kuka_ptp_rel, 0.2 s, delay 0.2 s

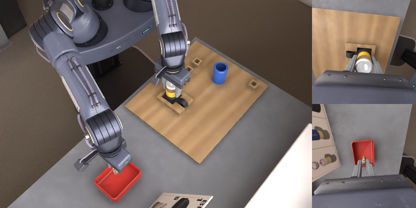R joints 18 51 9 43 -27 83 -109, 617 -408 864, 0 0 -100, -99 -15 0, 13. L joints -50 61 -28 71 9 63 126, 500 -87 819, 0 0 -100, -99 -15 0, 42. Torso joints 405. Base. Camera 1027 -575 1844, -42 34 -84, 64 77 -2

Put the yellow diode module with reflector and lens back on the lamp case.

R: GRIP(8.1)
L: PTP_REL {A1 0.02, A2 0.06, A3 0.00, A4 -0.03, A5 0.00, A6 0.00, A7 0.00}
L: GRIP(58.0)
